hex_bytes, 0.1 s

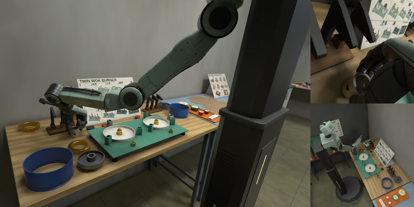R -387 461 863, 0 100 0, 31 0 95, 45, tips 20 24 149, 31 88 150, 8 88 150, -13 48 80. Base. Camera 503, 3 30 95, 99 -10 0

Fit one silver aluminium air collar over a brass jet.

800800800800800800ACF7FF80F8008007EB8008007EC800800800800800800800
